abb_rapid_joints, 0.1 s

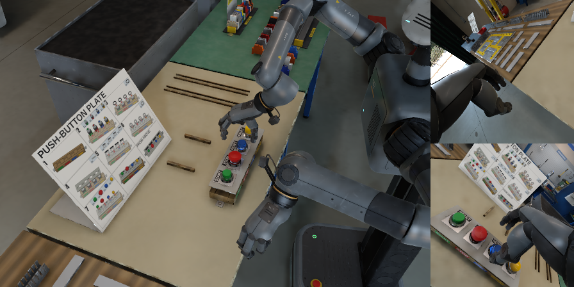R joints 116 41 -97 101 -102 71 -86, 513 56 135, 3 0 -100, 99 -10 3, 73, tips 16 2 123, 28 91 125, 6 91 125, -13 40 66. L joints 120 122 -114 124 -114 84 -101, 435 428 147, 0 0 -100, -57 -82 0, 40, tips 17 -19 123, 26 -75 125, 6 -76 124, -13 -41 66. Torso joints 617. Base. Camera 455 949 991, 10 -70 -71, -99 -14 0
T_ROB_R: MoveAbsJ [116.4,40.8,-96.7,100.6,-101.8,71.0,-86.3], vmax, fine, tool0;
T_ROB_R: g_MoveTo 72.5;
T_ROB_R: Set_thumb [16.3,1.9,123.3];
T_ROB_R: Set_index [27.6,90.9,124.8];
T_ROB_R: Set_middle [5.6,90.9,124.6];
T_ROB_R: Set_ring [-13.1,40.2,66.0];
T_ROB_L: MoveAbsJ [119.9,122.2,-114.3,124.2,-113.7,83.8,-101.5], vmax, fine, tool0;
T_ROB_L: g_MoveTo 40.2;
T_ROB_L: Set_thumb [16.7,-18.5,123.3];
T_ROB_L: Set_index [26.1,-74.9,124.6];
T_ROB_L: Set_middle [5.6,-75.5,124.4];
T_ROB_L: Set_ring [-13.1,-40.5,66.3];
Set_torso [617.0];
Set_base [0.0,0.0,0.0];

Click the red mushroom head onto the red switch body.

T_ROB_R: MoveAbsJ [118.0,47.9,-97.9,106.0,-99.5,77.6,-79.3], vmax, fine, tool0;
T_ROB_R: Set_thumb [16.4,1.3,123.3];
T_ROB_R: Set_index [27.8,91.6,124.6];
T_ROB_R: Set_middle [5.6,91.5,124.1];
T_ROB_R: Set_ring [-13.2,40.1,66.1];
T_ROB_L: g_MoveTo 40.0;
T_ROB_L: Set_thumb [16.6,-18.6,123.3];
T_ROB_L: Set_index [26.4,-75.3,124.6];
T_ROB_L: Set_middle [5.6,-75.4,124.4];
T_ROB_L: Set_ring [-13.4,-40.6,65.8];
